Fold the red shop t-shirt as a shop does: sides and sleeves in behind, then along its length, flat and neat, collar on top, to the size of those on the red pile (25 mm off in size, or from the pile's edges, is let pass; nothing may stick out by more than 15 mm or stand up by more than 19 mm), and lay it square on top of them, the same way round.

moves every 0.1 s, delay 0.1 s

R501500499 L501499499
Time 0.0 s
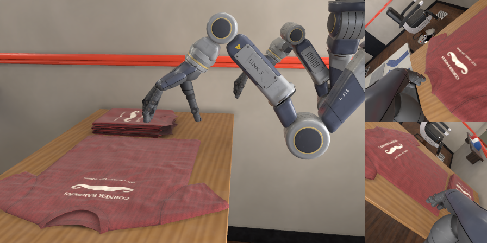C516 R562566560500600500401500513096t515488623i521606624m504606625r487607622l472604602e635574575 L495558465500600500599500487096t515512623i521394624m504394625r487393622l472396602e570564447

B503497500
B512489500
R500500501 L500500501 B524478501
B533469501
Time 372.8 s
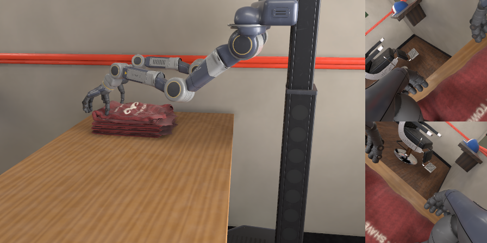C516 R414602699488599492401488497068t515505625i521588625m504588625r487589622l473590609e521561689 L406602650491599511594512467068t515495624i521412625m504412625r487411622l473410609e499567591

R498499499 L498499500
R499499500 L498498500l500500501
R499499500 L498498500l500499500
R499499500 L499499500
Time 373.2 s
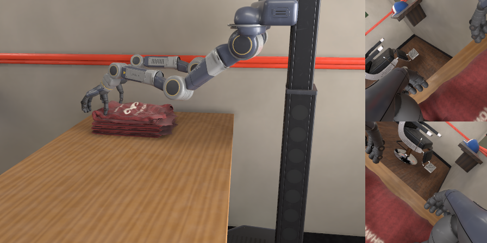C516 R412602699488599492401488496068t515505625i521588625m504588625r487589622l473590609e520559689 L404602651491599511594512467068t515495624i521412625m504412625r487411622l473411609e498565591

R498499499 L499499500
R498498499 L498499500
hold
hold
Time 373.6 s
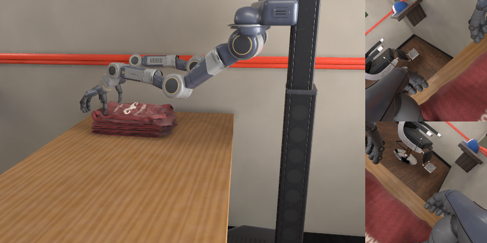C516 R411602699488599492401488497068t515505625i521588625m504588625r487589622l473590609e519557689 L403602651491599511594512467068t515495624i521412625m504412625r487411622l473410609e497564592

hold
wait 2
R503499499 L502499499
hold
hold
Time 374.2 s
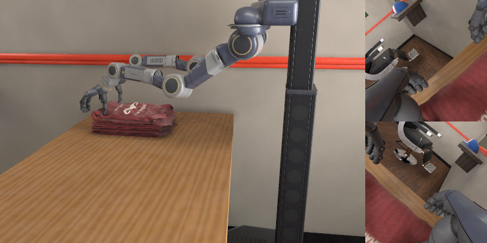C516 R411602699488599493401488496068t515505625i521588625m504588625r487589622l473590609e519557689 L403602651491599511594512467068t515495624i521412625m504412625r487411622l473410609e497564592

hold
R502489500 L501489499
R503478500 L502479499
R503472499 L502472499
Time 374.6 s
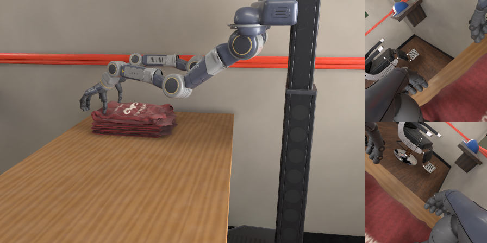C516 R411598699488599492401488497068t515505625i521588625m504588625r487589622l473590609e519557690 L403598651491599511594512467068t515495624i521412625m504412625r487411622l473410609e497563592

R505470499 L505471499
R513467499 L513468496
R524468498 L523468493
R533474497 L533474490
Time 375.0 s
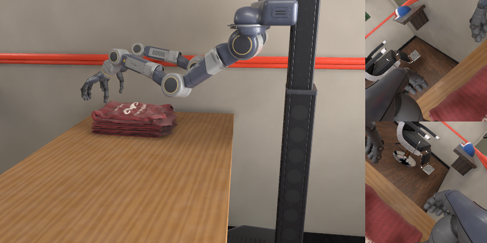C516 R416585699488599493401488497068t515505625i521588625m504588625r487589622l473590609e521560691 L409585649490599511594513468067t515495624i521412625m504412625r487411622l473410609e497565590

R539480497500501499500 L539481489500500499500
R542488497500501498500 L541488488499500497500
R542493497501500497500 L541493488498499497500
R543496498501500496500 L542496489498499497500
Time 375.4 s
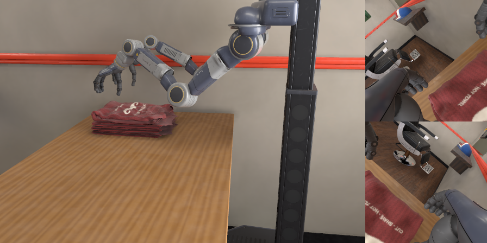C516 R434578698489599494401489498068t515505625i521588625m504588625r487589622l473590609e530571691 L426578644492599510594510468067t515495624i521412625m504412625r487411622l473410609e503573587

R544496497500501496500 L544496490498500496500e511515492
R546496496500501496500 L546497489498500496500
R546497496500500496500 L546498489499499496500
R545498497500500496500 L545498490499499497500
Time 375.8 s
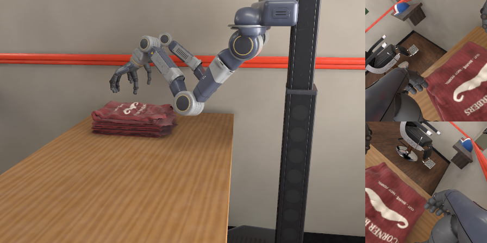C516 R454577696494600494400494499068t515505625i521588625m504588625r487589622l473590609e538580691 L445577640497600508595506469067t515495624i521412625m504412625r487411622l473410609e509580584

R544499497500501497500 L543499490498500497500
R541499497500501497500 L540499491498500497500
R538500497500500497500 L537500492498500497500
R532500497500500497500 L532500493
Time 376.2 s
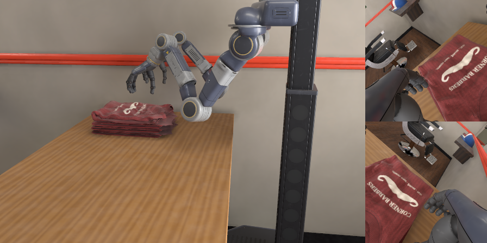C516 R473576695498600495400498500068t515505625i521588625m504588625r487589622l473590609e546585690 L464576635500600506595502470067t515495624i521412625m504412625r487411622l473410609e515585583

R526500498 L526500495499500498500
R515500499 L515500497
R505500499
hold
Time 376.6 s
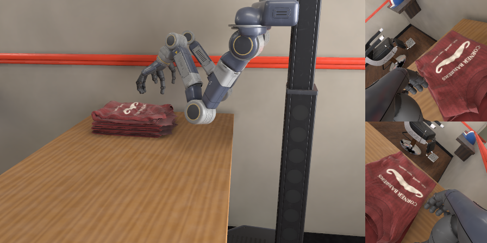C516 R479577695499600494400499501068t515505625i521588625m504588625r487589622l473590609e549587689 L469576634501600505595500470067t515495624i521412625m504412625r487411622l473410609e517587583

hold
hold
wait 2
R500499499
L501500499
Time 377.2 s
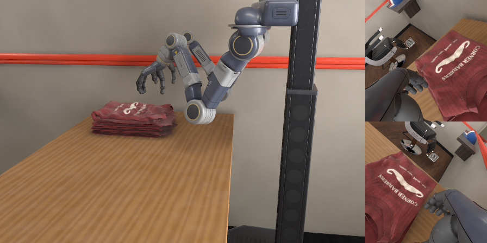C516 R478577695499600494400499501068t515505625i521588625m504588625r487589622l473590609e548587689 L469576634502600505595500470067t515495624i521412625m504412625r487411622l473410609e517586583

hold
hold
hold
R499504497t500507500i500491500m500492500r500491500l500492500 L500504503t500491500i500509500m500508500r500508500l500508500
R497509494500499500500t500510500i500487500m500488500r500488500l500489500 L498509507t500488500i500512500m500512500r500512500l500512500
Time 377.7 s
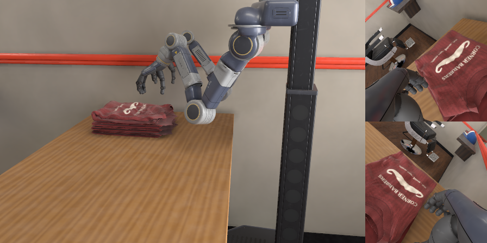C516 R478577695499600494400499501065t515507625i521586625m504587625r487587622l473588609e549587689 L469577635502600505595500470064t515493624i521414625m504414625r487413622l473412609e518587583

R496513492500498499500t500510500i500488500m500488500r500488500l500489500 L496513510501501500500t500488500i500512500m500512500r500512500l500511500
R495515492500498500500t500509500i500495500m500495500r500495500l499496500 L495515511501502500500t500496500i500502500m500501500r500506500l500504500
R494518491500498500500t500503500i500497500m500497500r500497500l500497500 L495518511501503500500t501485498i500507499m500503499r500503500l500502500
R494520491500497500500t500503500l500499500 L496520511t500501500i500501500m500501500r500502500
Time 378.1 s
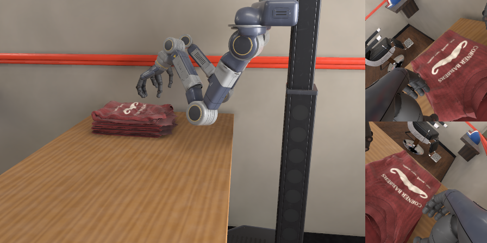C516 R475584691500600494400500497043t515518625i521575625m504576625r487576622l473578609e552590686 L467584640502600506595500467042t515481624i521424625m504422625r487424622l473422609e520588582

R495522492500497500500t500503499i500497500m500498500 L496522510501502500500t501489498i500509499m500506499
R496522493499498500500t501511498i500494499m500496499 L496522508501502500500t500504501i500499501m500502501
R497522494499498500500t500501500i500501500m500499500 L497523505500502500500i500498500
R497522496i500502500m500501500 L497522504
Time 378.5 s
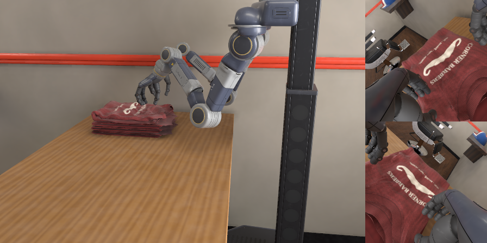C516 R473593688501600493400501494033t515524624i521571625m504573625r487575622l473577609e556592684 L465593643503600506594500465034t515476624i521429625m504427625r487426622l473423609e524591580

R498521497 L498521502
R499520497 L499520502
R500516498 L500517501
R500512499 L500512500
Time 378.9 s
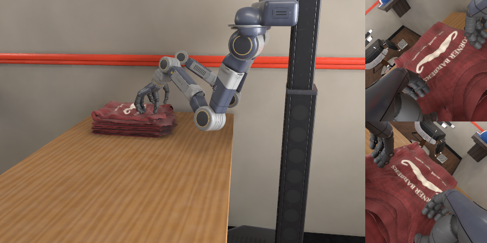C516 R472603687501600493400501493039t515520625i521574625m504574625r487575622l473577609e560594682 L464603645503600506593500464039t515480625i521426625m504426626r487426622l473423609e528592579

R500506499 L500507499
R501502499
hold
hold
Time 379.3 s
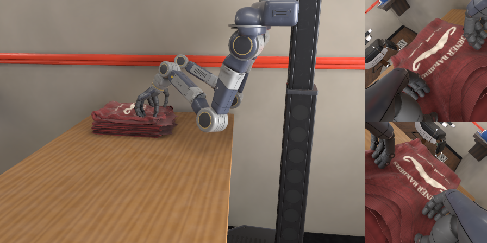C516 R472605687501600493400500493039t515520625i521574625m504574625r487575622l473577609e561594681 L464605645503600506593500464039t515480625i521426625m504426626r487426622l473423609e529593578

hold
hold
hold
L500499500
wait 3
L502500500
R502500500 L503500499
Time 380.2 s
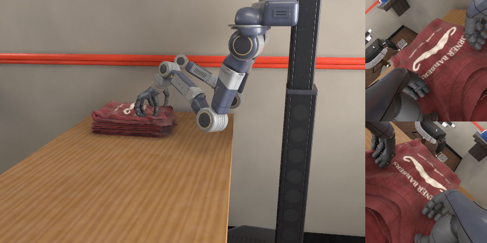C516 R472605687501600493400500493039t515520625i521574625m504574625r487575622l473577609e561594681 L464605645503600506593500465039t515480625i521426625m504426626r487426622l473423609e528593578

R504500500 L505500499
R504499500 L506500499
R504499500 L506500499
R505500500 L506500499
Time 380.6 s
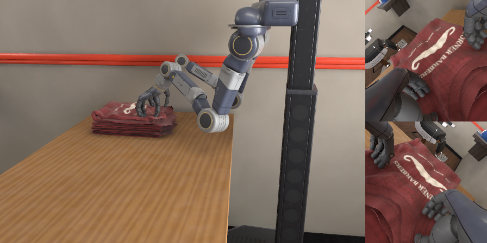C516 R473605687501600493400500493039t515520625i521574625m504575625r487575622l473577609e562595681 L465605644503600506594500465039t515480625i521426625m504426626r487426622l473423609e530593578

R505500500 L506500499501501500500
R504500500 L506500499
R504500500 L505500499
L504500499
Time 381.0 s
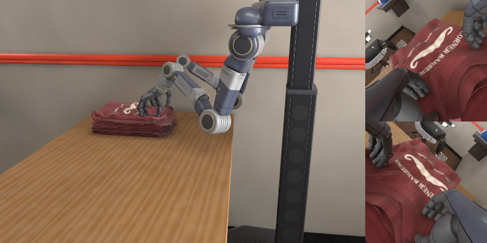C516 R475605688501600493400500493039t515520625i521574625m504575625r487575622l473577609e563595680 L468605644503600507593500464039t515480625i521426625m504426626r487426622l473423609e531594577

hold
L502499500
hold
hold
R502501499500500501500 L501501499
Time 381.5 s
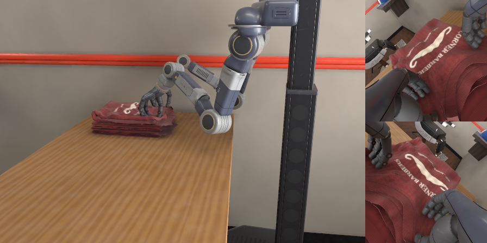C516 R475605688501600493400500493039t515520625i521574625m504575625r487575622l473577609e563595680 L468605644503600507593500464039t515480625i521426625m504426626r487426622l473423609e532594577

R502502499 L501502499
R502502500 L502503498499500501500
R502502500 L502503498
R503502499 L503502499m500500499
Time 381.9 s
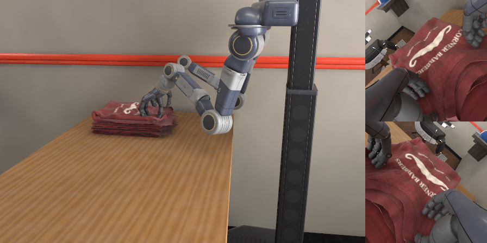C516 R475606688500600493400499493039t515520625i521574625m504575625r487575622l473577609e565596680 L468606644502600506593501464039t515480625i521426625m504426626r487426622l473423609e533594577

R504501499 L504501499
R505500500m500499500 L505500499
R505500500t501499500 L506500499t500501500m499500500
R505500500 L507501499
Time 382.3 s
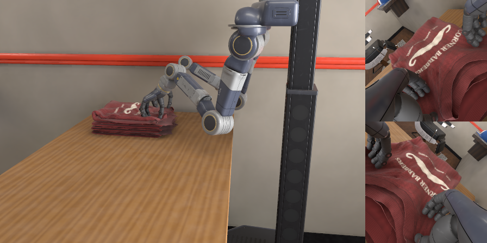C516 R477606688500600493400499493039t515520625i521574625m504574625r487575622l473577609e566596679 L470607644502600506593501464039t515480625i521425625m504426625r487426622l473423609e534595576

R505500500t500498500 L506500499
R505500500t500499500i501500501 L505500499i500501501
R504500500 L505500499
Rm499499500
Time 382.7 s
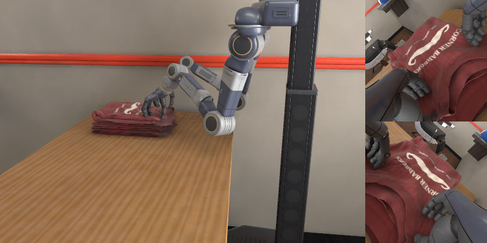C516 R478606688500600493400499493040t515519625i521575626m504574625r487575622l473577609e567596679 L472607644502600506593501464040t515480625i521426626m503425625r487425622l473423609e535595576

Lm501501500r500500499
hold
Ri500498499 Li500501499
hold
Ri499498499 Lr500500501
Rm501500500 Li500499500
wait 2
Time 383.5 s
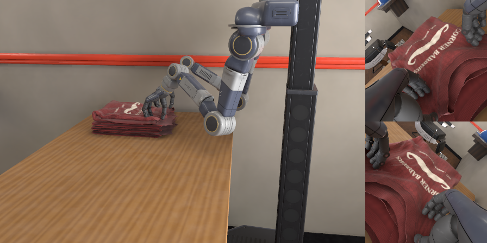C516 R478606688500600493400499493040t515519624i521574625m504574625r487575622l473577609e567596679 L472607643502600506593501464040t515481625i521426625m504426626r487425622l473423609e535595576

Ri500501500
Lm500501501
L501501500
R501501500 L501502500
L501503500m500501500
R501501499 L501504500
R501501499i500500501 Lr500500499
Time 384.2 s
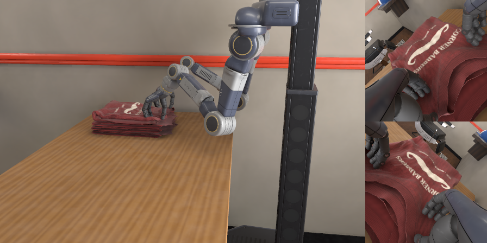C516 R479607688500600493400499493040t515519624i521574625m504574625r487575622l473577609e567596679 L472607644501600506593501464039t515481625i521426625m504426625r487426622l473423609e535595575

R501502499
hold
L502504500
hold
Lr500499501
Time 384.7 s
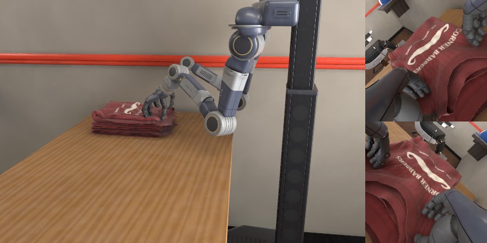C516 R478607688499600493400499493040t515519624i521573626m504574625r487575622l473577609e568596679 L472607644501600506593502464039t515481625i521427625m504427625r487425622l473423609e536595575

Ri501501500 Li500499500
hold
Lm500499500
Ri500501499
R502501499t499500500m499499500 L503503499i500498501
R503501499 L504503499r501499500
R504501499i500501500 L505504499m500500501
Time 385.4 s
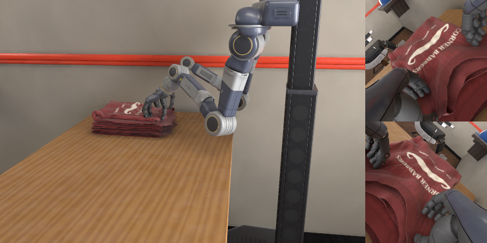C516 R479607688499600493400499493040t515519624i521574625m504574625r487575622l473577609e568596678 L472607643501600506593502464040t515481625i521426626m504425625r487425622l473423609e536596575

R504501499 L506504500
R504501499 L506503500i501500500r500501500
R504501500m501499500 L506503499m500503501
R504502500i500499501 L506504499i501502499
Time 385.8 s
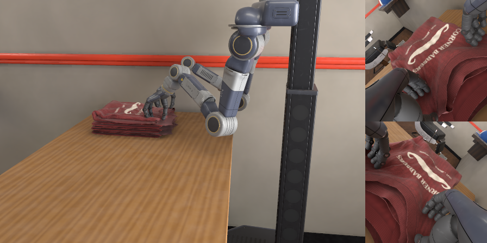C516 R480607688499600493400499493041t514520624i521576625m503575625r487575622l473577609e569597678 L473607643500600507593502464042t515481625i521424626m504423626r488424622l473423609e537596575

R504502499t501500500m501498500 L506504500m500505500
R505502499 L506504500r499501500
R505502499i500497500 L506504499i499500500m501507499
R505502499m500497500 L506504499
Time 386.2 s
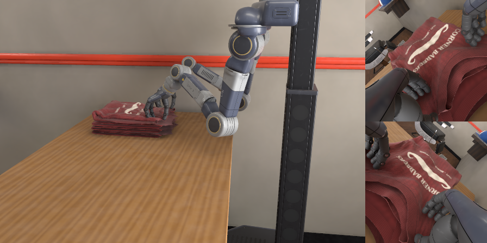C516 R481607688499600493400499493041t515520624i521577626m504575625r487575622l473577609e570597678 L474607643500600507593502464041t515481625i522426625m503423626r488425622l473423609e538596575

Ri499496500 L506504499m501506499r500501500
Ri499496499
hold
Ri500496499m500497499 Lm500503500
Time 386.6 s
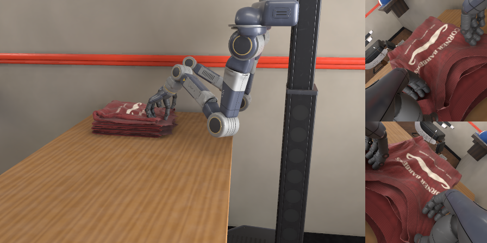C516 R481607688499600493400499493039t515520624i521574625m504574625r487575622l473577609e570597678 L475607643501600507593502464039t515481625i521426625m504427625r487425622l473423609e538596574

Li500501500
hold
Lm499502500
R502502499
Ri501498500
hold
Rm500498500
Lm500501500
Li501501500
R502500499 L502501499
R502496499i500499500 L502497499
R502492500 L502493499500500498500
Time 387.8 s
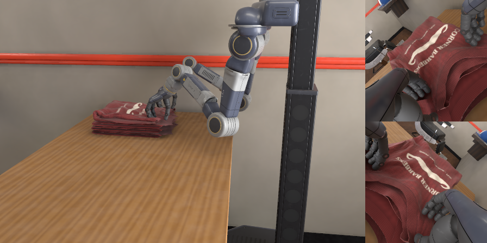C516 R481606688500600493400499493038t515520624i521573625m504573625r487575622l473577609e570597678 L476607643501600506593501464039t515481625i522427625m504426625r487426622l473423609e538596575

R501489500500500499500 L501489499
R501488500m500501500 L500488500500499499500i499499500
R501489499499499499500i500501500m500502500 L500489500500499499500m500499500r500499500
R501491500499499499500 L501491499500501498500m500498500
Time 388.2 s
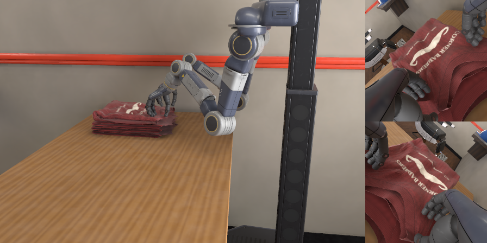C516 R482601688501600492400501493039t515520624i521573625m504573625r487575622l473577609e567596679 L476602643504600506593499464039t515481625i521426625m504427625r487426622l473423609e535595576

R504495501500497498500 L502494498499503498500
R507497500501496497500 L504496497499504497500
R511498500501495496500 L507497495499504497500
R514499500501495496500 L509498495498504497500
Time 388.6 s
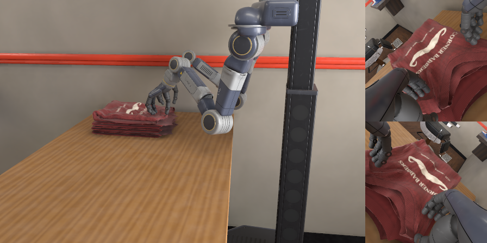C516 R484600688506600493401505487039t515520624i521574625m504574625r487575622l473577609e565596681 L477601642508600505591495460040t515481625i521426625m504426625r487425622l473423609e533595577

R516499500500495496500 L510499495498504496500
R515499500500495497500 L510498496499504497500
R513499500500496497500 L509499496499504497500
R510501499501497497500 L508501497499503498500
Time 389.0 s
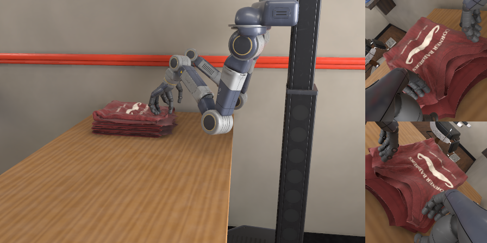C516 R491600688511599494402510481039t515520624i521574625m504574625r487575622l473577609e566596681 L482600640513599502588489454040t515481625i521426625m504426625r487425622l473423609e533595577

R508503498 L506504498
R506505498 L506507499
R505506499 L506508499
R503505500 L504506499
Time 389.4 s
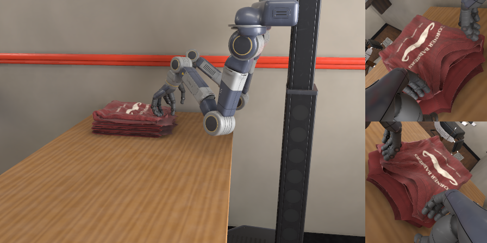C516 R493602688513599495403511479039t515520624i521574625m504574625r487575622l473577609e568596680 L484603640514599501588488453040t515481625i521426625m504426625r487425622l473423609e536595575

R502503500
hold
hold
hold
R500501499 L500502500
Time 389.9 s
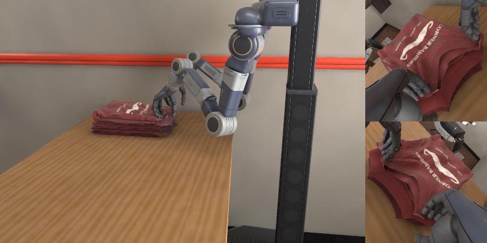C516 R494603688513599495403511479039t515520624i521574625m504574625r487575622l473577609e569597679 L484604640514599501588488454040t515481625i521426625m504426625r487425622l473423609e536596575

R500504499500500501500 L500504500
R500506499 L500505499
R500505499 L499504499
R500503499500500501500 L500503499
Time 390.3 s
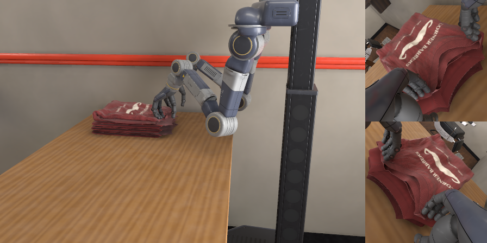C516 R493605688512599495403511479039t515520624i521574625m504574625r487575622l473577609e570597678 L484605640514599501588488454040t515481625i521426625m504426625r487425622l473423609e537596575

L501501499500501501500
hold
L501500500500500500500
hold
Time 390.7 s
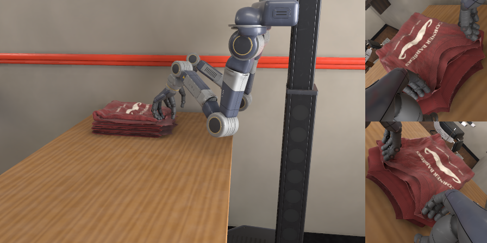C516 R493606688511599495403510479039t515520624i521574625m504574625r487575622l473577609e571597678 L484606640513599501588489453040t515481625i521426625m504426625r487425622l473423609e538596574

hold
R501500499 L501501499
R501501499 L501502499
R501502499 L501503499
R501503500 L501504500
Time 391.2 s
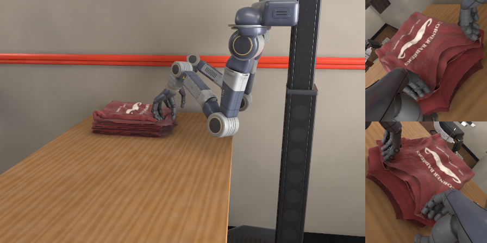C516 R493606688511599495403510479039t515520624i521574625m504574625r487575622l473577609e571597678 L484607640513599501588489453040t515481625i521426625m504426625r487425622l473423609e538596574

R501503500 L501504500
R501503499 L502504500
R501503499 L502505499
R501503499
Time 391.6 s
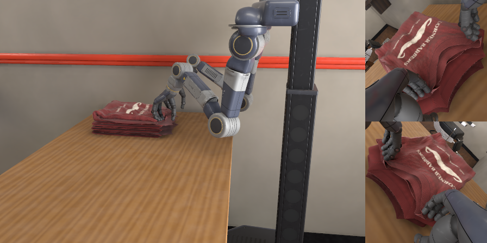C516 R493607688511599495403510479039t515520624i521573625m504574625r487575622l473577609e572597677 L484608640512599501588490453039t515481625i521426625m504426625r487426621l473423609e539596574

Lm501499501
Ri499501500m500501501 Li501500500
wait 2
R502502500 Lm500498501
L504504499r500499501
R503503499 L505504499
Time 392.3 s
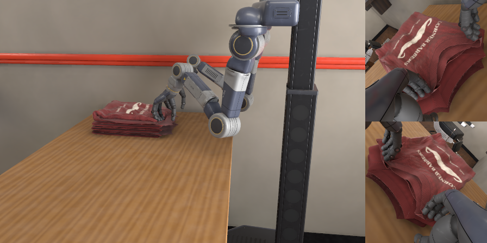C516 R493608688510599495403509479039t515520624i521574625m504574625r487575622l473577609e572597677 L484608640512599501588490453039t515481625i522426625m504426625r487426621l473423609e539597574

Ri500501501 L505504499i499499501
R503502500 L505504499
R504502500m501502502 L506504499
R504502499i501500500 L506504499i500501500m499499501
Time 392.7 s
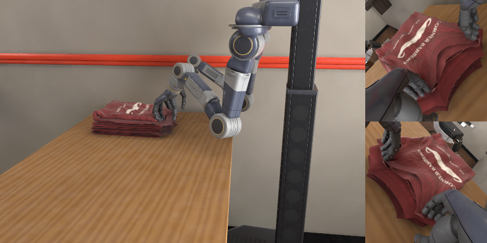C516 R494607688510599495403509479040t515520624i521575626m504575626r487575622l473577609e573597677 L485608639512599501588490453041t515481625i521424626m504425625r487425622l473423609e540597573

L506504498
R503502499 L506504498i500502499
R504502499 L506504498
Rm500499500 L506504498m500502501
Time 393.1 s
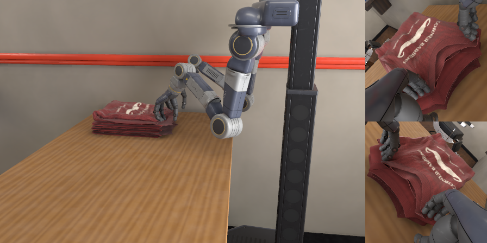C516 R495607688510599495403509479041t515520624i521575626m505576626r487575622l473577609e573598677 L486608639511599502588491453041t515481625i521426625m503423626r487425622l473423609e541597573

R504502498i500499500 L506504498
Ri500499499 L506504498m501504500
R503501499m499499499 L507504498m501505500
R504501499 L507504498m501505500
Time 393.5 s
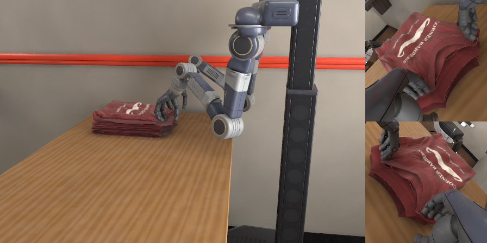C516 R495607687510599495403509479040t515520624i521574625m504575626r487575622l473577609e574598676 L487608639511599502588491453041t515481625i521426625m504424626r487425622l473423609e542597572

L506503498m500505500
Rm500499500
Ri499500501 L504503499
Rm501498500 Lm500504499
hold
